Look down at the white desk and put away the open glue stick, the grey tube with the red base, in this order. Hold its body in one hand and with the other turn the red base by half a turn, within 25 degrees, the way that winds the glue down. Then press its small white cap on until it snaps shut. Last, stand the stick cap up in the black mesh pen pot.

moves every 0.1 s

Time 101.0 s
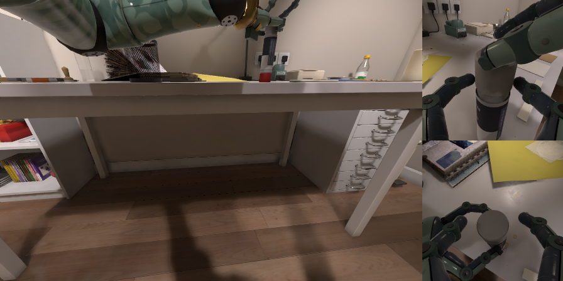C524 R540462358448557564579503561045t500472596i500528597e561466274 L539472358571508570570500429032t500523593i500480595e446478321 E539523

L500519497496500505500i500499500
L499515497497500504500t500500501i500498501
L499508498498500502500
hold
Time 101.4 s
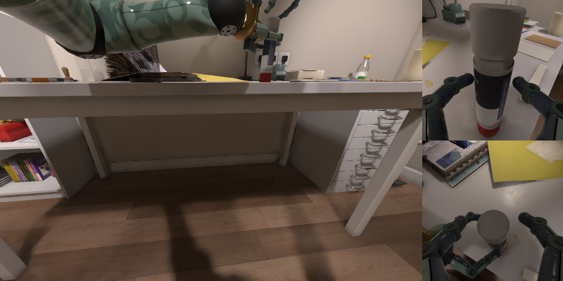C524 R540462358448557564579503561045t500472596i500528597e561466274 L538479358570515570570500429033t500523594i500479595e446479321 E539523

Lt500501502i500498501
Lt500502502i500498501
R500500497502500500500 Li500498501
R499502497504500500500
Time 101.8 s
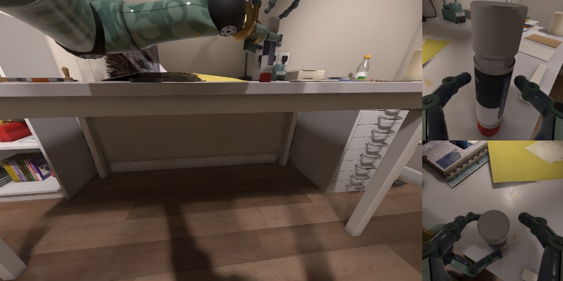C524 R540462358448556565579502561045t500472596i500528597e561466274 L538479358570515570570500429038t500525596i500476597e446479321 E539523

R499505497505500500500
R499508497504500500500
R500510497
R500510497
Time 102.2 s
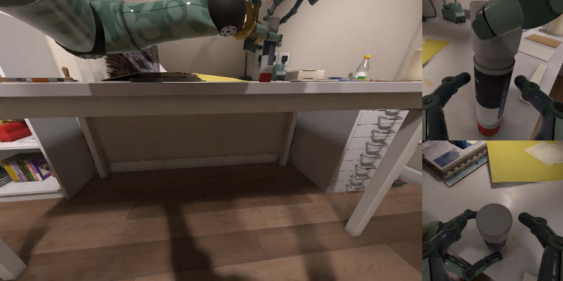C524 R539466358448553567579500561045t500472596i500528597e564473273 L538479358570515570570500429038t500525596i500475597e446479321 E539523

R500506497
R500502498
hold
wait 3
R500498498
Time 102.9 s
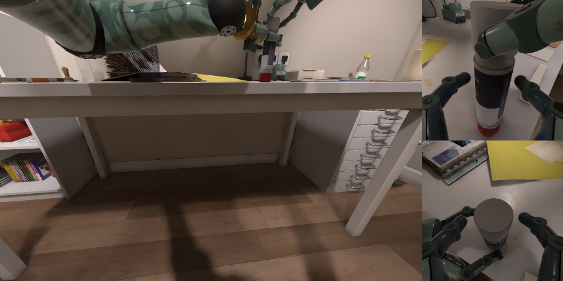C524 R539467358448553567579500561045t500472596i500528597e564475273 L538479358570515570570500429038t500525596i500475597e446479321 E539523

hold
R500498498
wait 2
Rt500501500i500499500 Lt500499500i500501500
Rt500508500i500492500 Lt500495500i500505500
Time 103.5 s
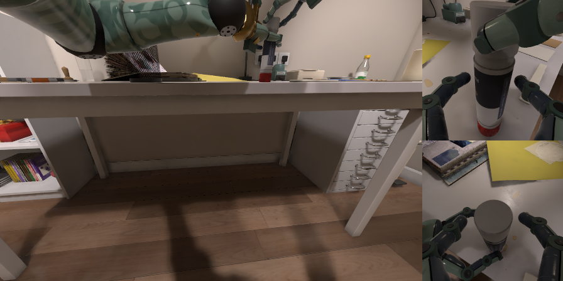C524 R539467358448553567579500561045t500472596i500528597e564474273 L538479358570515570570500429038t500525596i500476597e446479321 E539523

Rt500514498i500480496
Rt500505500i500496500 Lt500495500i500505500
Rt500505499i500493498 Lt500496500i500505500
Rt500523491i500469485 Lt500494499i500510498
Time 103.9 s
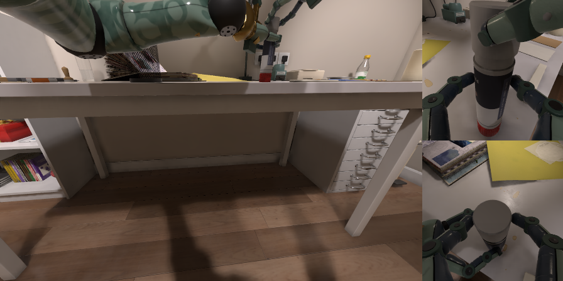C524 R539467358448553567579500561031t500479596i500521597e564474273 L538479358570515570570500429029t500520596i500480597e446479321 E539523

Rt500535478i500456463 Lt500477490i500532482
Rt500537470i500456452 Lt500466476i500542460
Rt500535474i500457457 Lt500465473i500542456
R500499498t500534477i500456460 Lt500465474i500542458
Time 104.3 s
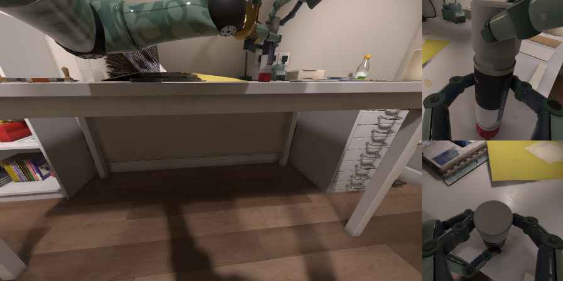C524 R539467358448553567579500562027t500481595i500519596e564474273 L538479358570515570570500429024t500517595i500483596e446479321 E539523

Rt500533478i500457462 Lt500467477i500542461
R500499498
Rt500533479 Lt500468478i500542462
Li500542463
L500500499
R500497497i500457463 L500501499
L500502499
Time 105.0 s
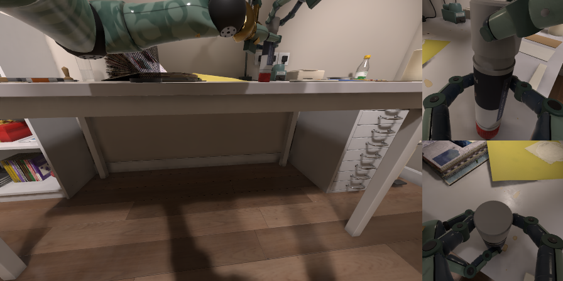C524 R539467358448553567579500561027t500482595i500519596e564474273 L538479358570515570570500429024t500517595i500482596e446479321 E539523

R500496497 L500504500
R500495497t500532480i500457464 L500504500
R500494497 L500505500
hold
